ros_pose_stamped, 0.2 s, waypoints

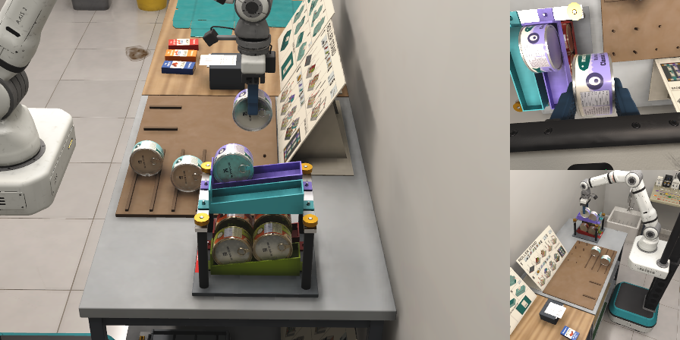R 615 -50 324, 0 1 -100, 0 100 1, 43. Base. Camera 616 -1439 1044, 0 84 -54, 100 0 1
pose: {position: {x: 0.6148, y: -0.0502, z: 0.3241}, orientation: {x: -0.002, y: -1.000, z: -0.004, w: 0.001}}
gripper: {position: 0.0430}
base: {forward: 0.0000, left: 0.0000, turn_left: 0.000}

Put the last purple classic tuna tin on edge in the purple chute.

pose: {position: {x: 0.6401, y: -0.0968, z: 0.3258}, orientation: {x: -0.002, y: -1.000, z: -0.002, w: 0.000}}
gripper: {position: 0.0370}
